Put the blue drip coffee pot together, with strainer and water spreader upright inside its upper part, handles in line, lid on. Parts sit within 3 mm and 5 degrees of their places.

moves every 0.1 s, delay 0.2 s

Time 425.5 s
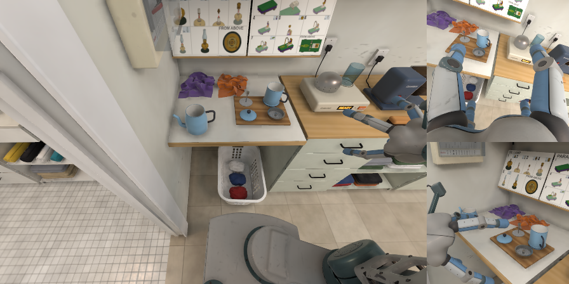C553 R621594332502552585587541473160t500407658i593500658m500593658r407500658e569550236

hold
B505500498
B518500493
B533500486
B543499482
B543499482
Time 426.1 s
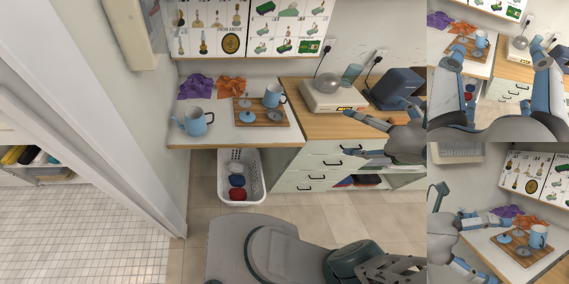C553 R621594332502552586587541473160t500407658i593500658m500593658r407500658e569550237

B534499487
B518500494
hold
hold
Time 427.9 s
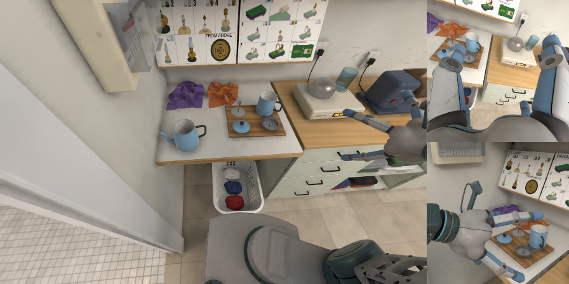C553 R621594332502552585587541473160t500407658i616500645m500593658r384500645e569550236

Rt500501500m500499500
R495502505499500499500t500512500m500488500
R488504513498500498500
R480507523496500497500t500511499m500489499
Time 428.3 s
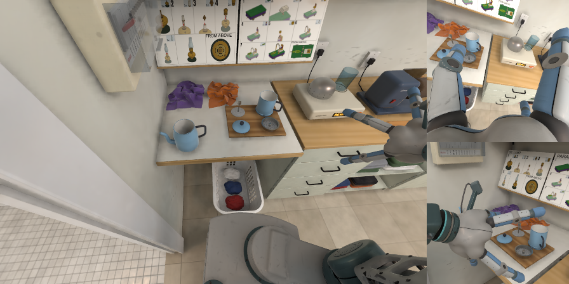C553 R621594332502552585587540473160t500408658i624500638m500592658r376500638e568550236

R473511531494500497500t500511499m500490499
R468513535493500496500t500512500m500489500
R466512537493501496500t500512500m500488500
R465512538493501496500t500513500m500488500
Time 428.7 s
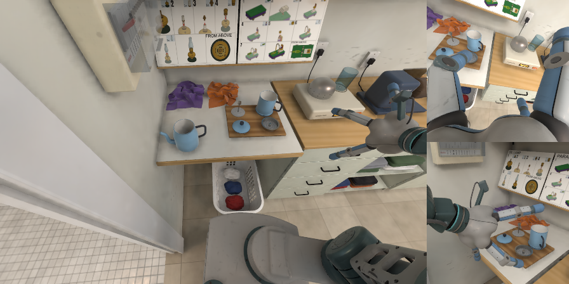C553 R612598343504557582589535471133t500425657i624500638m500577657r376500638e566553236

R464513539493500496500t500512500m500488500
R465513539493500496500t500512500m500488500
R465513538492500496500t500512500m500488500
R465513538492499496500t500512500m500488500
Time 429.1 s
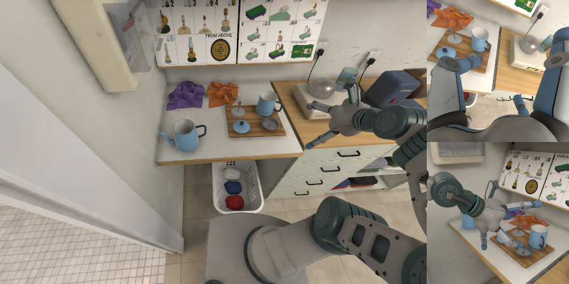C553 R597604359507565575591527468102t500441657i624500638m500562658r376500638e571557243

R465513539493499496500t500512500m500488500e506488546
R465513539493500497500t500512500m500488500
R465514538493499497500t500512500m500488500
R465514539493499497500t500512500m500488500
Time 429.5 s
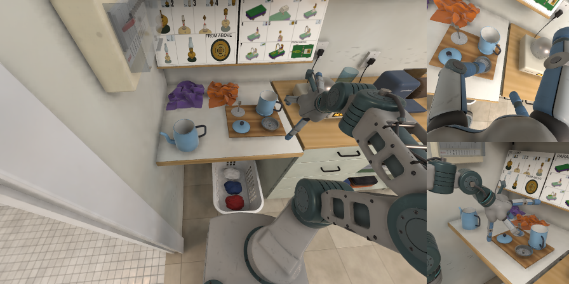C553 R582610375510573567592518466073t500456657i624500638m500548658r376500638e573552262

R465513539493499497500t500511500m500487500
R466513539493499498500t500505500m500487500
R466513538493499498500m500497499
R466513538494498498500t500510496i497500503m500487494r503500503
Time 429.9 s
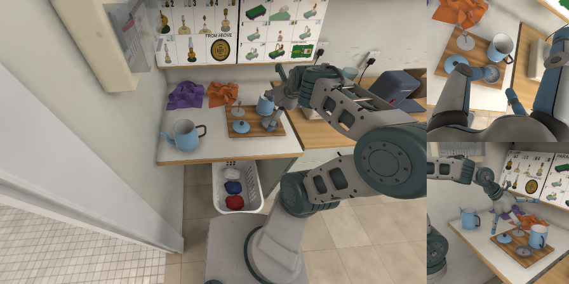C553 R568616391512580559593511466043t500471658i624500638m500533658r376500638e566548286

R465513538494498498500t500502499i500500501m500497499r501500500
R466513539494498499500t500507497i497500503m500487496r503500503
R465514539493498499500t500511495i494500505m500480491r506500505
R468517537494498499500t500515493i493500506m500477488r507500505
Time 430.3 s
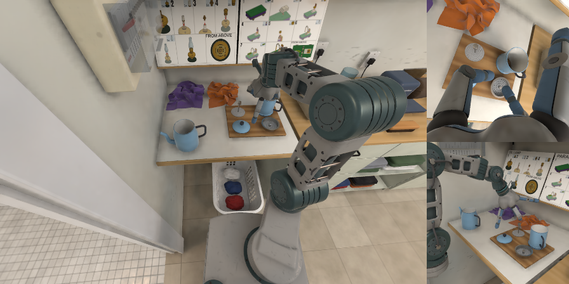C553 R553622407513585550594505467029t500476656i623500639m500524655r377500639e555549309

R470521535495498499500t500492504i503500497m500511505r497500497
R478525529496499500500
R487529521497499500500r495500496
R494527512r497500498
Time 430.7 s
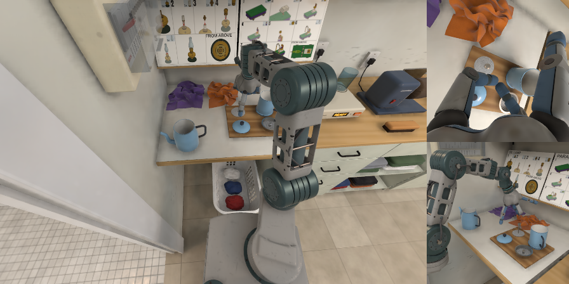C553 R540630422513590542595501469014t500481654i620500641m500514652r380500641e544557329

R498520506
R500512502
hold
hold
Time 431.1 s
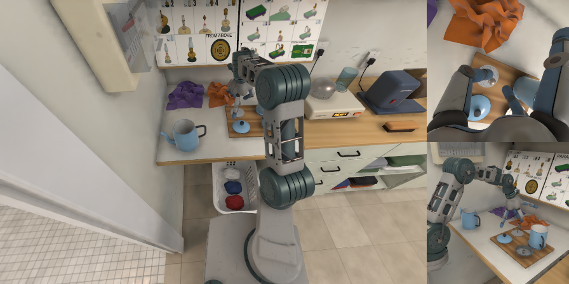C553 R537640427513591540595500470034t500474657i624500638m500526657r376500638e542560334

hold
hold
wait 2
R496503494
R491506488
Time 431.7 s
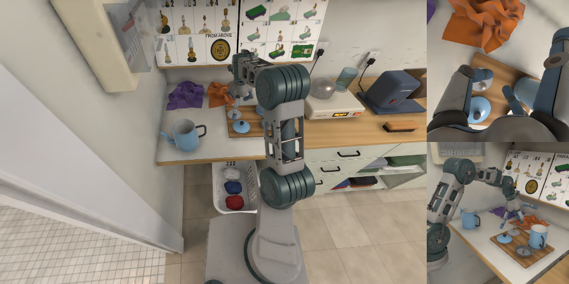C553 R537641427513591540595500470034t500474657i624500638m500527657r376500638e542560334

R488506484
R488507484
R492508490
R497508496
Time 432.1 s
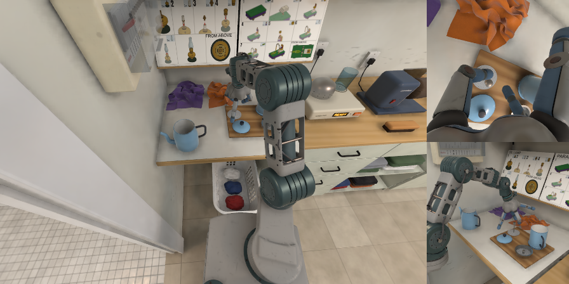C553 R533643422513591540595500470034t500474657i624500638m500527657r376500638e541558331

R499506500
R500505501t500506500m500495500
Rt500512500m500489500
R501502501t500512500m500488500
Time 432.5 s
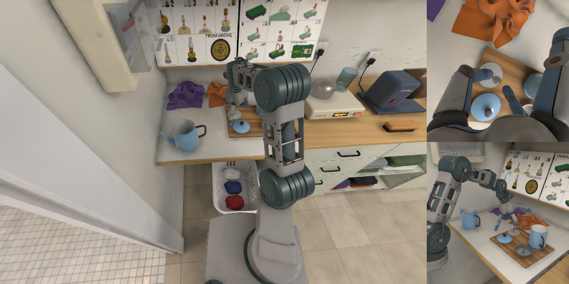C553 R532646421513591540595500470034t500474657i624500638m500527657r376500638e540559331

Rt500502499m500498499
Rt500504498i497500503m500493497r502500502
Rt500508496i494500505m500488494r505500505
Rt500510495i493500506m500485493r507500506
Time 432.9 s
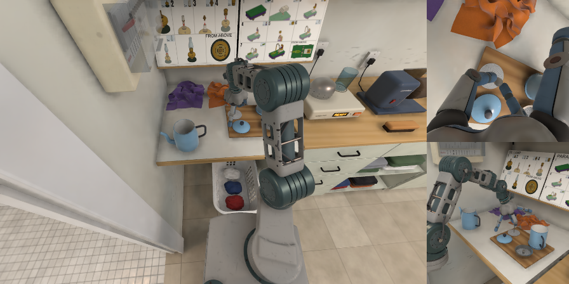C553 R532647421513591540595500470017t500483657i624500638m500519657r376500638e540559331

Ri493500505r507500506
Ri493500505r507500505
Ri493500505r507500505
Rt500508496i493500505r507500505
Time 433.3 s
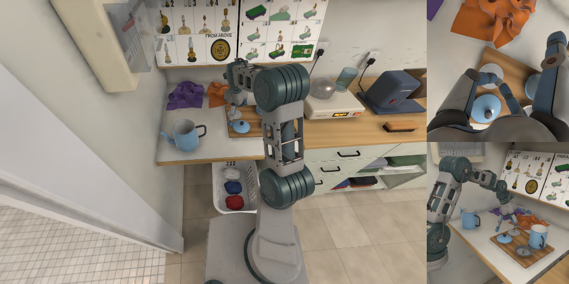C553 R532647421513591540595500470013t500485656i616500645m500517657r383500644e540559331

Ri493500505r507500505
Ri493500504r507500505
R500498499i493500504
R500490499i492500504r501500501
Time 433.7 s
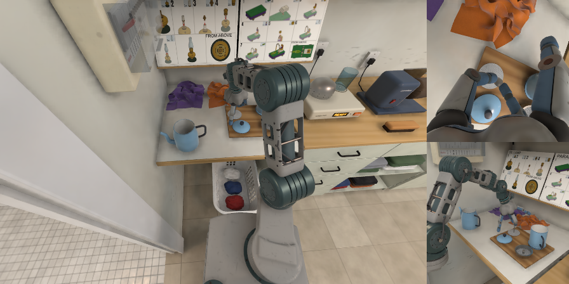C553 R532647421513591540595500470013t500485656i608500650m500517657r392500650e540559331

R501479500i493500504r497500498
R504468501
R508460501500499500500
R514456502499498500500
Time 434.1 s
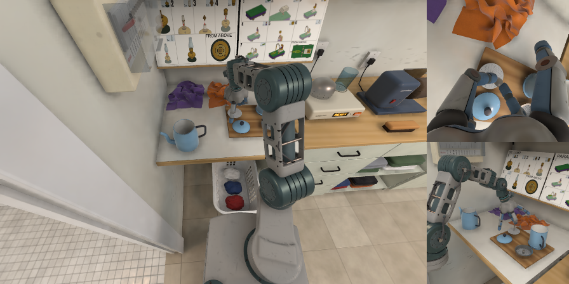C553 R532641421513591540595500470013t500485656i599500655m500517657r393500652e541557329

R519455503499496500500
R525458504499495500500
R531464505499495500500
R538474506499494501500
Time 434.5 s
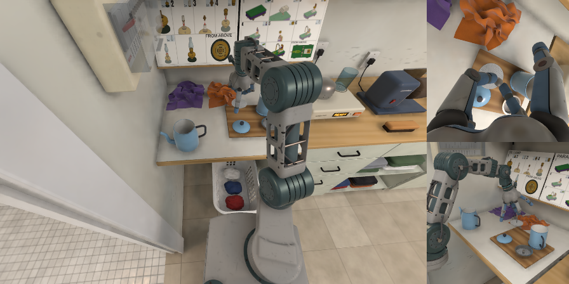C553 R538622422511591540597500474013t500485656i598500656m500517657r391500651e545555326

R542485507499494501500
R540494506
R533500505500499500500
R523502503e516504502
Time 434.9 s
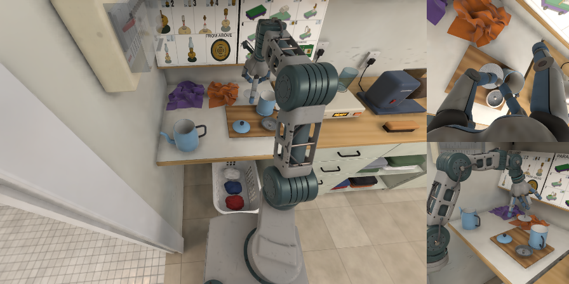C553 R554612424507592539598500482013t500485656i598500656m500517657r391500651e554555327

R517501502
R509501501
hold
hold
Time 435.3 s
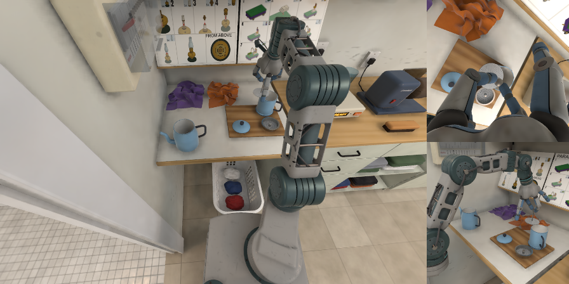C553 R564613426507592540598500482013t500485656i598500656m500517657r391500651e559556328

hold
hold
hold
hold
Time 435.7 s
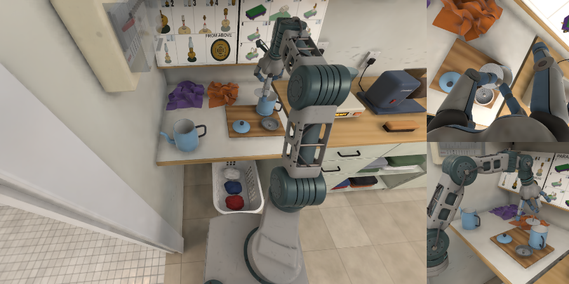C553 R564613426507592540598500482013t500485656i598500656m500517657r391500651e559556328

hold
R511501502
R522504504
R527505505
R523506505
R514508503
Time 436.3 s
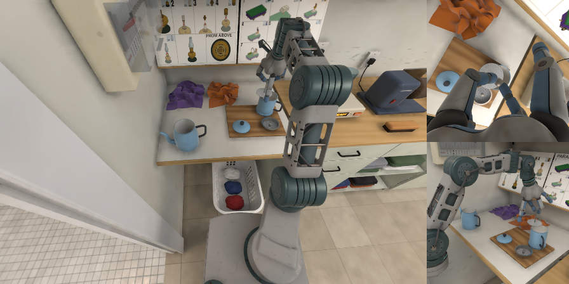C553 R570614427507592540598500482013t500485656i598500656m500517657r391500651e562558329

R507509502
R502511500
R500512500
R499517500
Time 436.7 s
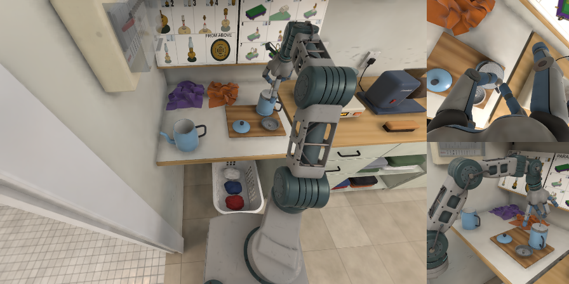C553 R575618428507592540598500482013t500485656i598500656m500517657r391500651e565559330

R500523500
R500528500
R500530500
R500528499
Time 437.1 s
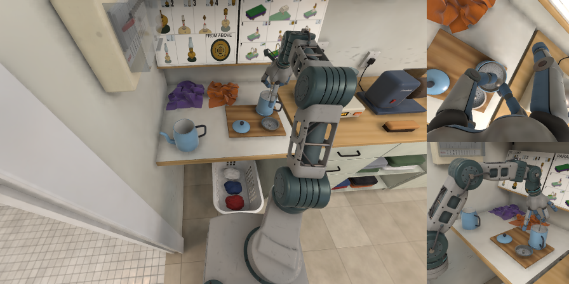C553 R575626428507592540598500482013t500485656i598500656m500517657r391500651e565559331

R500525499
R500518499
R500512500
R500505500
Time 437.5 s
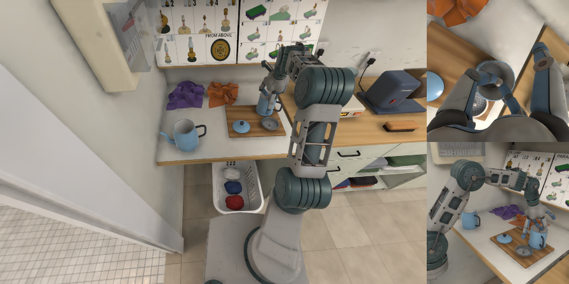C553 R575638428507592539598500482013t500485656i598500656m500517657r391500651e566560332

hold
hold
R500500500499499500500t500506498m500489495
Rt500502499m500496498
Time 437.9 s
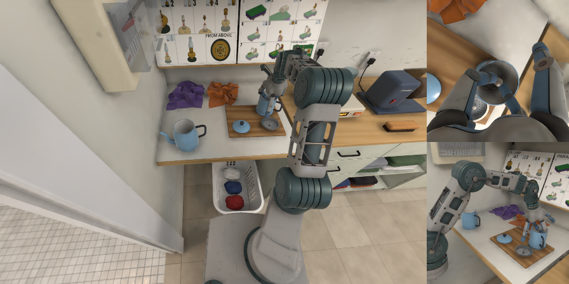C553 R575640428507592540598500482013t500485656i598500656m500517657r391500651e566561333

Rt500499500m500501500
R500498500t500498499m500502500
R500492500
R500486500
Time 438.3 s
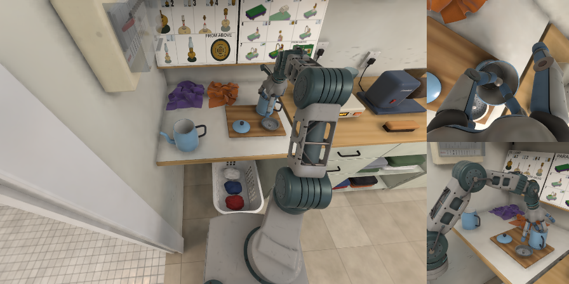C553 R575639428506592539599500483016t500483657i598500656m500518657r391500651e566561333

R500483500t500498501i510500495r494500496
R500483499i515500491m500501500r493500495
R500484500t500498501i518500488r494500495
R500487500i516500488m500501501r494500495
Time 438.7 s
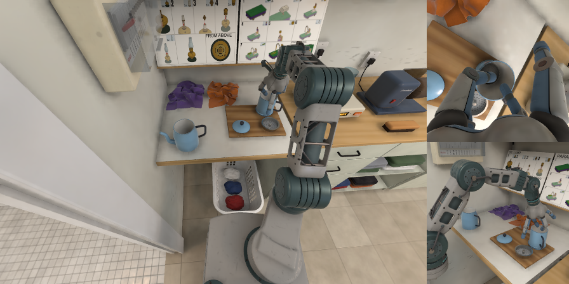C553 R575633428506592539599500483019t500481657i606500652m500519657r387500648e565560332

R500493500i512500491r493500494
Rr492500493
Rt500499500i504500497
hold
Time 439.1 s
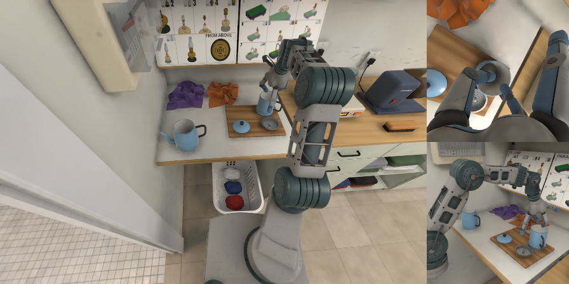C553 R575629428506592539599500483021t500480657i622500640m500520658r380500641e565559331

Rm500501500
Rt500489504i496500503m500511503r503500503
Rt500466507i487500510m500535507r513500510
Rt500444504i477500515m500557504r523500516
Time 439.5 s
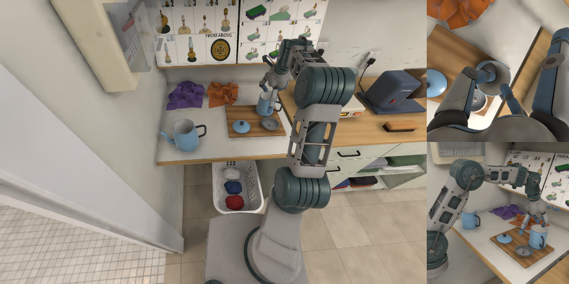C553 R575630428506592539599500483027t500477658i623500640m500522658r377500639e565559331

Rt500443496i475500514m500560496r526500515
Rt500461493i482500510m500542493
hold
Ri496500502r504500502
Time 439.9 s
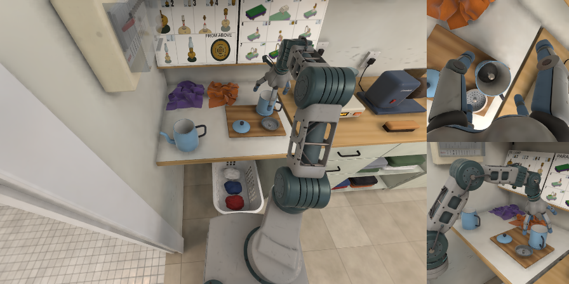C553 R575630428506592539599500483154t500412660i597500655m500585660r403500656e565559331

hold
R500500499t500506499i493500500m500496499r507500500
R500499492499503501500t500512500i488500500m500489500r512500500
R500497484498507503500t500511500i489500500m500489500r512500500
R499495478498510504500t500511500i489500500m500489500r512500500
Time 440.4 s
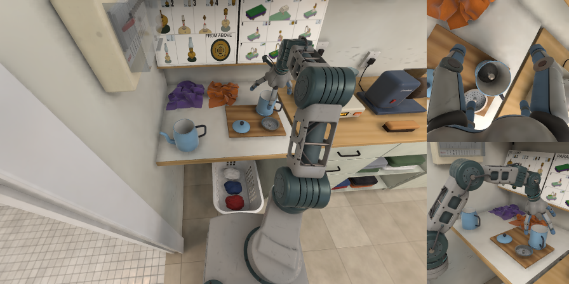C553 R575630427506592539599500483160t500411658i590500658m500590658r410500658e565559330

R499495474497511505500t500511500i489500500m500490500r512500500
R499495472496512505500t500511500i489500500m500490500r511500500
R499496472496512505500t500511500i489500500m500490500r511500500
R499497475496512504500t500511500i489500500m500490500r511500500
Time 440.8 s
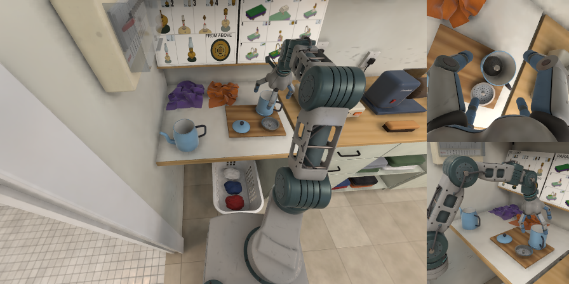C553 R575628418506594535595506468131t500426658i575500658m500576658r426500658e565555323

R500499477496512504500t500511500i489500500m500490500r511500500
R500502480496512504500t500511500i489500500m500490500r511500500
R501504482495512504500t500511500i489500500m500490500r511500500
R501506486495512504500t500512500i489500500m500489500r512500500
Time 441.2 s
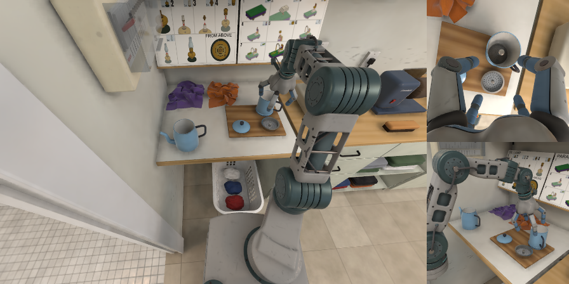C553 R574627407506596529587509451105t500440658i562500658m500564658r439500658e565552317

R502509489496512504500t500512500i488500500m500489500r512500500
R503511491496512504500t500513500i488500500m500488500r512500500
R504513494496512503500t500513499i487500499m500487499r513500499
R503515496496512503500t500513499i487500499m500487499r513500499e505504508
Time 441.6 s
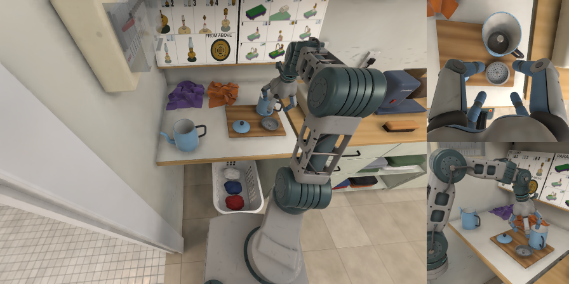C553 R575630401505597522576511436077t500455658i549500658m500551658r452500658e565552316

R503517498496512503500t500513500i487500500m500487500r513500500
R505522498497512503500t500511500i488500500m500488500r512500500
R504527498497511502500t500510500i488500500m500488500r511500500
R502531499497508502500t500505500i488500500m500487500r511500500
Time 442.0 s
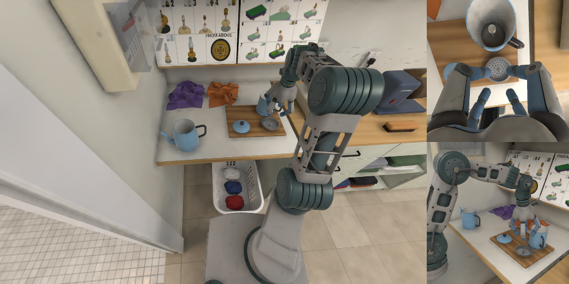C553 R576637399503599515563510423045t500472658i534500658m500536658r468500657e567554321

R502531500498505501500t500503500i495500500m500492500r505500500
R502525500i495500500m500494500r504500500
R501517500500501500500t500503499i496500498m500497498r503500498
R500508500t500506497i491500496m500492496r508500496
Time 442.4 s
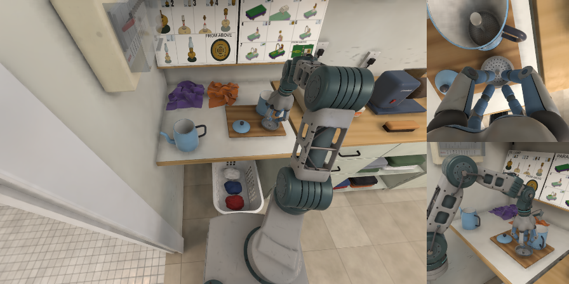C553 R578650399503599511554508416025t500479657i523500658m500523658r478500657e568556326

Rt500500501i499500500m500498500r501500500
Rt500498501
Rm500502502
R500500500i502500501
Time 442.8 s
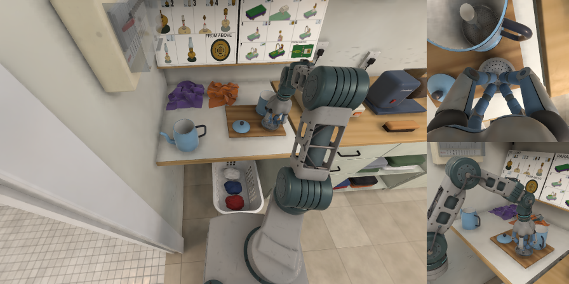C553 R578653399503599511553508416020t500481657i519500657m500519657r481500657e568557327

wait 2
R499507501501500500500
R499514501
R499515501
R500512501
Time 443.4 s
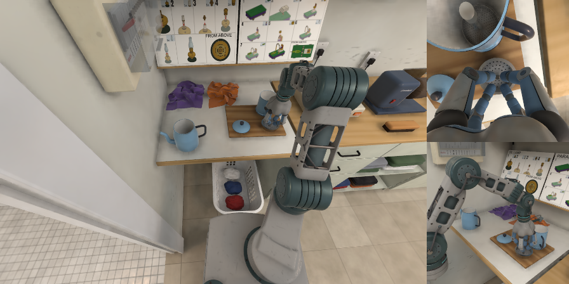C553 R577656399503599512553509416021t500480657i520500657m500520658r481500657e568558328

R500508501
R500506500t500505500i495500500m500495500r504500500
R500504500
Rt500505500i495500500m500495500r504500500
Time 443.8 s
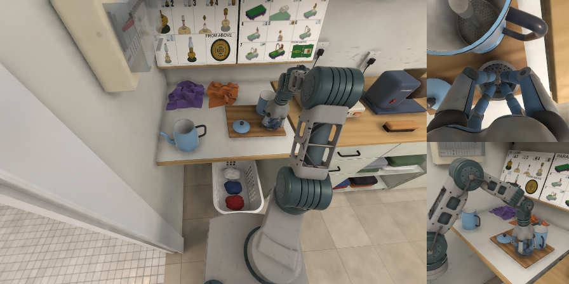C553 R577660399503599512553509416019t500481657i519500657m500519658r481500657e568559330

Rt500505500i495500500m500495500r504500500
R500500500t500499500i498500500m500499500r504500501
Rt500502499i497500498m500496498r502500499
Rt500506497i491500495m500490495r507500496
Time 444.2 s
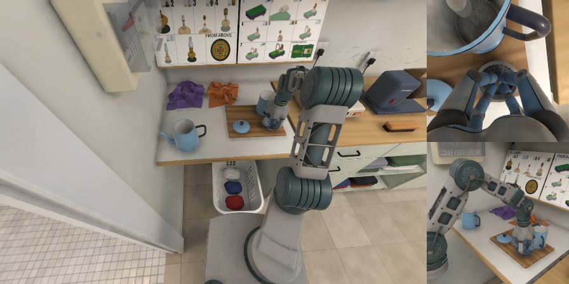C553 R577660399503599512553509416012t500485658i515500658m500516658r485500658e568559330

Rt500510495i486500492m500486492r512500492
Rt500507496i489500494m500489494r510500494
Ri490500495r509500495
Rm500489494
Rt500507497r510500495
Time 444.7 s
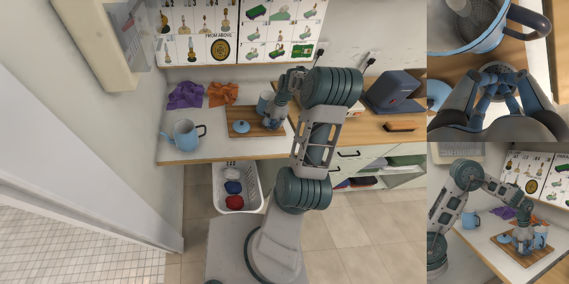C553 R577661399503599512553509416009t500486657i514500657m500514657r486500657e568559330

Ri489500495m500488494
R500498500
R500489500t500508496i488500494r511500494
R500478500m500487493
R500466500
R500458500r512500494
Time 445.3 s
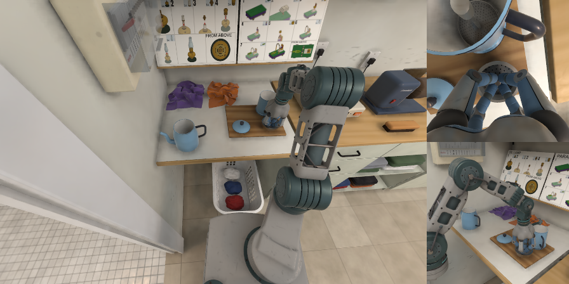C553 R577656399503599512553509416009t500486657i514500657m500514657r486500657e568558328

R500453500t500509496i487500493m500486493
R500450502t500509495i486500492m500485492r514500493
R500451508499499500500
R499457516499498500500
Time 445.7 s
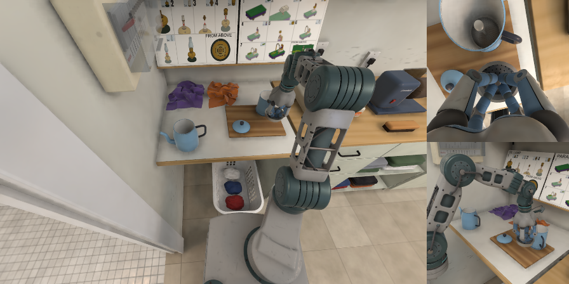C553 R577636400503599513553509416009t500487657i513500657m500514657r486500657e566554322

R497479527500497500500
R496500536500496500500
R496509538
R497507535
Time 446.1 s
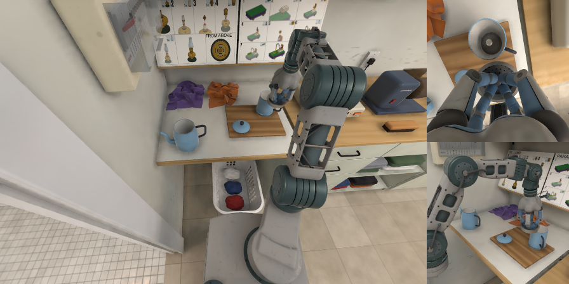C553 R576626410502599512557509418009t500487657i513500657m500514657r486500657e565558331

R498503525
R499501517
R500500509
R500500503
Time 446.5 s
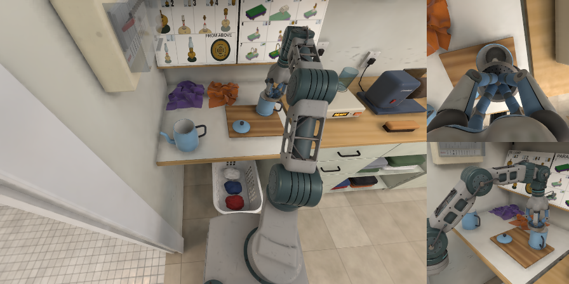C553 R575628421502599512558509419009t500487657i513500657m500514657r486500657e564567342

hold
hold
hold
hold
hold
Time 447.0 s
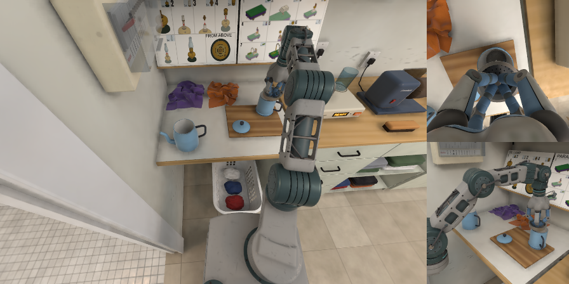C553 R575628422502599512558509419009t500487657i513500657m500514657r486500657e564568343

R499500507503500499500
R499501514506500499500
R498502516507500499500
R499503513506500499500
R500505507504500499500
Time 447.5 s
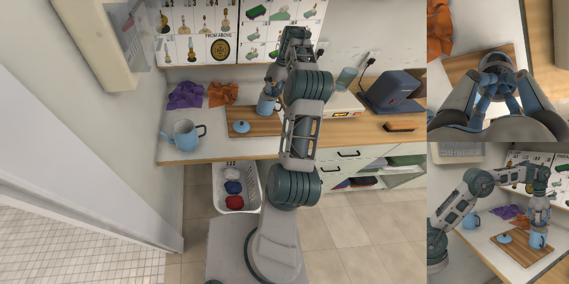C553 R575628426503598518558513419009t500487657i513500657m500514657r486500657e564568343

R500507503
R500507501
R500505499
R500503496
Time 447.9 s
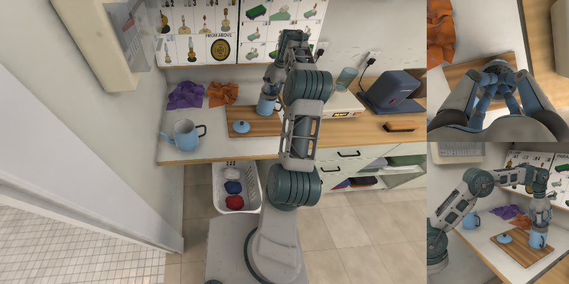C553 R575631429504597522558516420009t500487657i513500657m500514657r486500657e563568343

R500502495499500500500
R500503498495500501500
R500505501492500502500
R500508503492500502500
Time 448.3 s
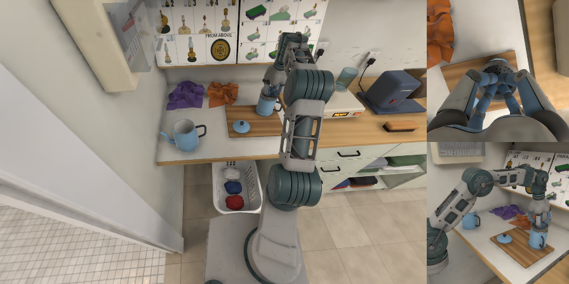C553 R575632428504598521558515420009t500487657i513500657m500514657r486500657e563569344

R500508502494500501500
R500507501
R500507500499500500500
R500505500t500508497r514500492
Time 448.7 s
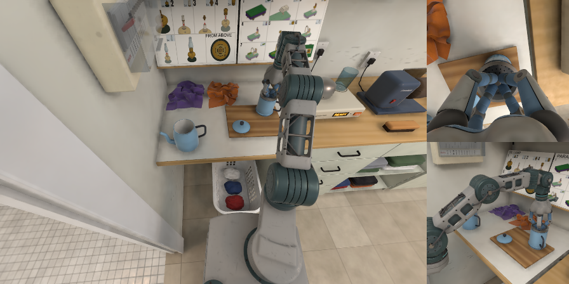C553 R575635428502599511558508419009t500487657i513500657m500514657r486500657e564576350

R500504500
hold
R500501500
hold
